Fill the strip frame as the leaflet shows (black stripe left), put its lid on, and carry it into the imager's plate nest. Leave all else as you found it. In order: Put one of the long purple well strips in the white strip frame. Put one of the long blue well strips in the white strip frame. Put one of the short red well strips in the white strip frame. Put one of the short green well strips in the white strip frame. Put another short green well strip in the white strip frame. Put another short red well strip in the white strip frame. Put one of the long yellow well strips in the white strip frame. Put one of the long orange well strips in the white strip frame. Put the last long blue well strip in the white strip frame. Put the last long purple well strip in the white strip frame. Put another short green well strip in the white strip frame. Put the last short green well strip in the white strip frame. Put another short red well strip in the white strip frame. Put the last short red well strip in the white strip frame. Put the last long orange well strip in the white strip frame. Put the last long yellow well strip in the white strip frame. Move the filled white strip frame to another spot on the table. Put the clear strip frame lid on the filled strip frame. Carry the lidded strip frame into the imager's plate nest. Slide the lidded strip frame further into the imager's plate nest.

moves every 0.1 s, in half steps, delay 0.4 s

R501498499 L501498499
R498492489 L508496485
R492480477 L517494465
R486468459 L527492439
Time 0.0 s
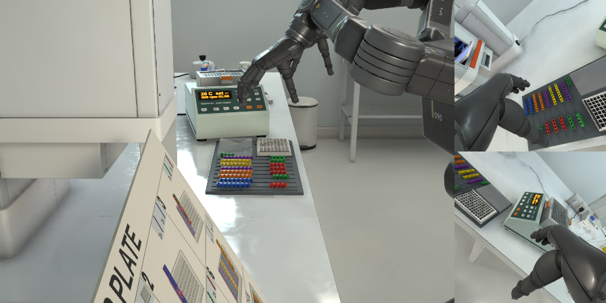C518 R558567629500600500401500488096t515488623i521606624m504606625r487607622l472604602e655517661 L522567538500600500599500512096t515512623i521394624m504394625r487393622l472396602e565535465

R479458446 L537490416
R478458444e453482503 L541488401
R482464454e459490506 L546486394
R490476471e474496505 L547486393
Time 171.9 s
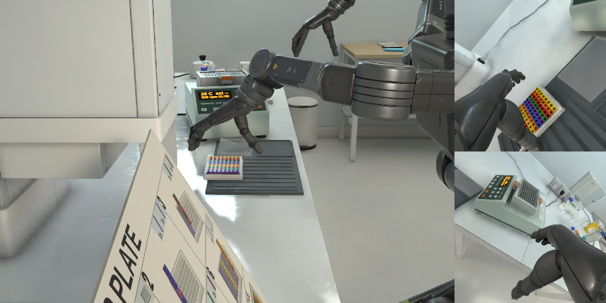C518 R565557656500600500400500503096t515488623i521606624m504606625r487607622l472604602e663510685 L499597542500600500595500468096t515529613i521377613m504375613r488376611l471381590e565548467

L514498544501540499500t500503499i500497499m500499501
L514498544500540500500i500498499
L514498544501538501500t500502499
L514498544501538501500e485504528
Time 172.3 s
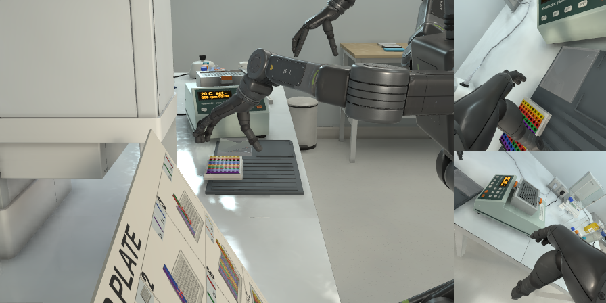C518 R565557656500600500400500503096t515488623i521606624m504606625r487607622l472604602e663510685 L501597551500600500583500445096t515527614i521380615m504378614r488376611l471381591e563549470

L516498546500538500500
L514496544500538500500
L514500544500540500500
L514500544501540499500
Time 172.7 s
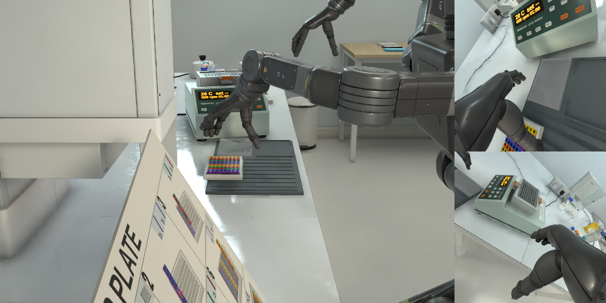C518 R565557656500600500400500503096t515488623i521606624m504606625r487607622l472604602e663510685 L504597560500600500566500425096t515529613i521378614m504377615r488376611l471381591e560551474

L516500543501538499500
L514504541500538500500
L513512534501538501500
L508520523501540501500
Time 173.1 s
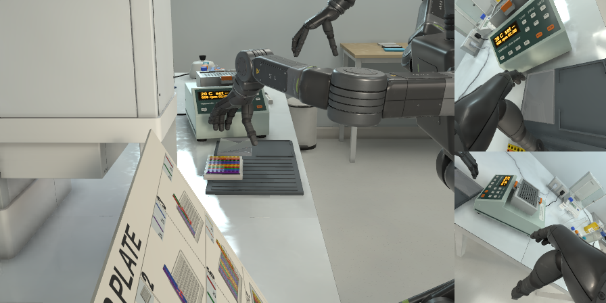C518 R565557656500600500400500503096t515488623i521606624m504606625r487607622l472604602e663510685 L506597569500600500544500410096t515529613i521378613m504377615r488376611l471381591e557553480

L505522509500540500500
L501518501500538500500e493516528
L501512499500530500500
hold
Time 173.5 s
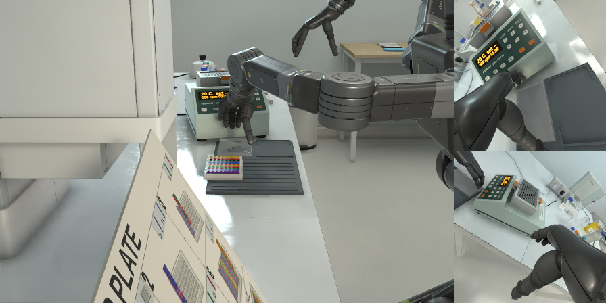C518 R565557657500600500400500503096t515488623i521606624m504606625r487607622l472604602e663510685 L509599577500600500519500402096t515529613i521378613m504377615r488376611l471381591e554557488

L503500497500506500500
hold
hold
hold
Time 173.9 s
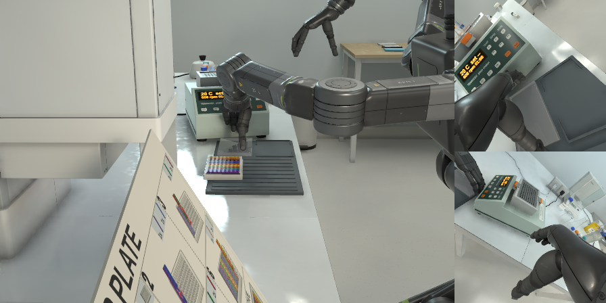C518 R565557656500600500400500503096t515488623i521606624m504606625r487607622l472604602e663510685 L509603578500600500496500400096t515529613i521378613m504377615r488376611l471381591e553560494

hold
L497504497
L496512496
L496518496
L500518497
hold
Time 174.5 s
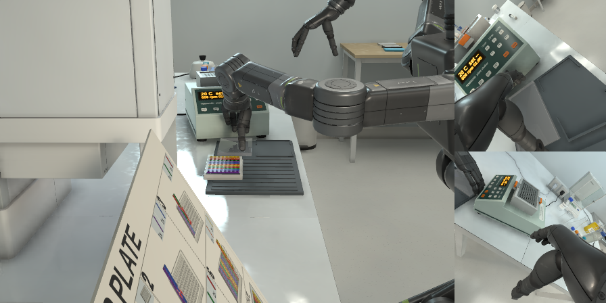C518 R565557656500600500400500503096t515488623i521606624m504606625r487607622l472604602e663510685 L509603578500600500495500400096t515529613i521378613m504377615r488376611l471381591e553561494

hold
L501498499
hold
hold
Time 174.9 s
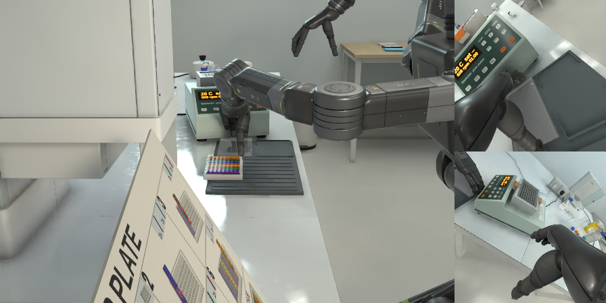C518 R565557656500600500400500503096t515488623i521606624m504606625r487607622l472604602e663510685 L508606578501600500495500400096t515529613i521378613m504377615r488376611l471381591e553563494

Lt500495503i500506504m500506504r500505504l501504504
Lt500489506i500511507r500511508l501509508
Li500505504m500506504l501504504
Lt500496503i500499500m500506504r500505503l500505504
Lt500504497m500507504r500500499
Lt500501498i500505502m500502500r500503501l500504503
Lt500497500i500507503m500503499r500502501
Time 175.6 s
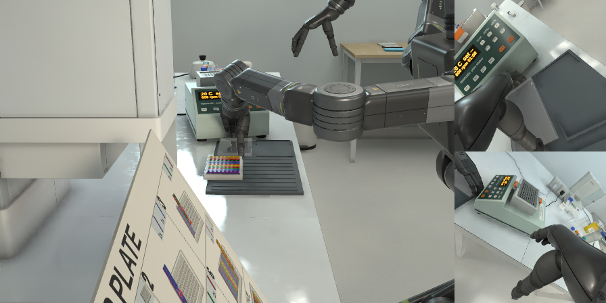C518 R565557656500600500400500503096t515488623i521606624m504606625r487607622l472604602e663510685 L508607578500600500495500400096t515526616i521382617m504380618r488381614l472385594e553563494

Lt500491504i500509504m500505500l500501500
L502496496r500502501l500501501
L502490496i500509504m500505503r500504501l500502501
L500482497m500505502
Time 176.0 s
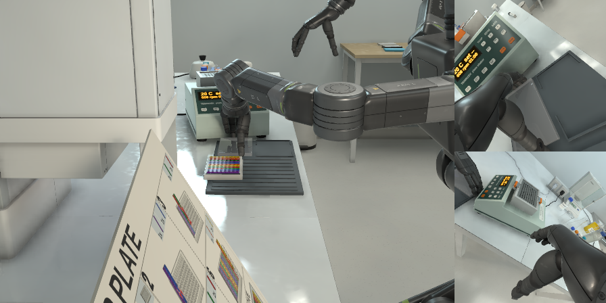C518 R565557657500600500400500503096t515488623i521606624m504606625r487607622l472604602e663510685 L508606578500600500495500400096t515527615i521382617m504382620r487384616l472390598e553563494

L501472499t497496501i500510504m500505502l500501501
L501472499
L504482499
hold
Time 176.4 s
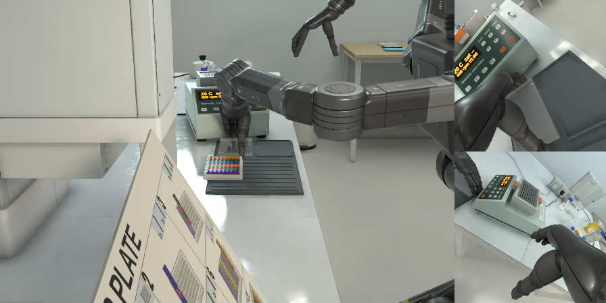C518 R565557656500600500400500503096t515488623i521606624m504606625r487607622l472604602e663510685 L508606578500600500495500400096t517523617i521383618m504383619r487384617l472392600e553563494

hold
hold
L499488487501500501500t496497500r501504501
L498482472
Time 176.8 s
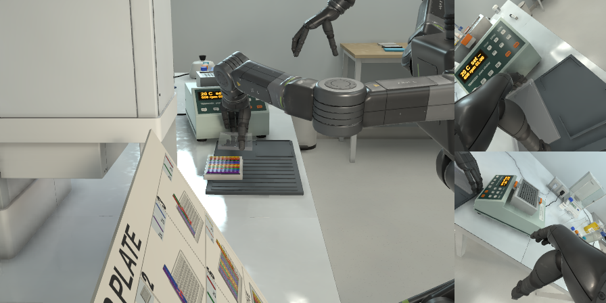C518 R565557656500600500400500503096t515488623i521606624m504606625r487607622l472604602e663510685 L508602578500600500495500400096t516523617i521384618m504384620r487384616l472393600e552561494

L493482446503500503500e511492456
L491492423503500503500e516498444
L487496402504500504500e522504433
L488498394e526508431
L486498389504500502500e529508434
